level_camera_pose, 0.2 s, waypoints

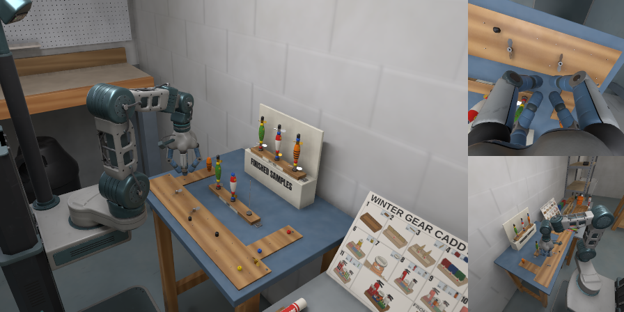R -176 657 1121, 1 100 0, -10 1 100, 23, tips 0 -21 158, 21 0 158, 0 21 158, -21 0 157. Base. Camera 784, 0 47 88, 100 -1 0
R456664530501600500490501600023t500500500i500500500m500500500r500500500 B500500500

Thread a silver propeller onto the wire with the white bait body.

R448672532500600500489500599022i501500500m500501500
